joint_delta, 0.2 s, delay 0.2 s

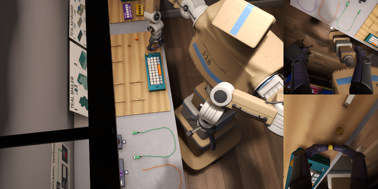R joints 30 87 -101 114 -20 -26 -77, 92 -477 14, -1 -1 -100, -100 6 1, 10, tips 0 -14 129, 0 12 130. L joints 142 22 -112 99 -84 47 -110, 353 207 472, 0 0 -100, 0 -100 0, 126, tips 0 75 146, 0 -74 147. Torso joints 623. Base. Camera 721 395 1633, -21 -37 -91, -83 56 -3

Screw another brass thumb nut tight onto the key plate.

R511535513542471495508490t500508496i500487493 B500500500
